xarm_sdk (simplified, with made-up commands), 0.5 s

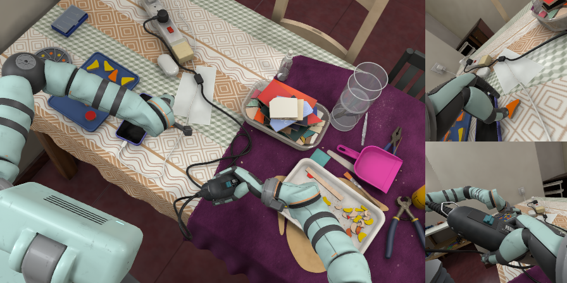R 447 -27 160, -79 48 -37, 49 87 8, 13, tips 11 14 106, 21 47 104, 5 33 91. L 568 219 44, 0 0 -100, -83 -55 0, 14, tips 13 -22 104, 13 -59 106, 5 -37 63. Base. Camera 126 -202 1155, 38 23 -90, 63 -77 7
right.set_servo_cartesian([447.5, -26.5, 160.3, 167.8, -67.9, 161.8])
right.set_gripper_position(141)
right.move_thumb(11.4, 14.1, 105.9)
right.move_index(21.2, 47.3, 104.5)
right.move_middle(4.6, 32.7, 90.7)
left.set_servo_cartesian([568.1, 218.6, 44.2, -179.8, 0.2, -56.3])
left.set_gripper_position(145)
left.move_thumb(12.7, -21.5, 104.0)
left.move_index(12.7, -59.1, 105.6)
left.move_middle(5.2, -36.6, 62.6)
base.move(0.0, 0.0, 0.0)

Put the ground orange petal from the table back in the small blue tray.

right.set_servo_cartesian([447.1, -26.1, 161.6, 168.0, -67.7, 161.5])
right.set_gripper_position(3)
right.move_thumb(14.9, 28.6, 105.1)
right.move_index(16.9, 33.2, 98.8)
right.move_middle(5.1, 29.4, 87.0)
left.set_servo_cartesian([568.6, 216.2, 43.3, -179.9, 0.4, -54.1])
left.set_gripper_position(152)
left.move_thumb(12.6, -21.0, 104.2)
left.move_index(12.3, -59.2, 105.6)
left.move_middle(5.1, -36.7, 62.1)
base.move(0.0, -0.1, 0.0)
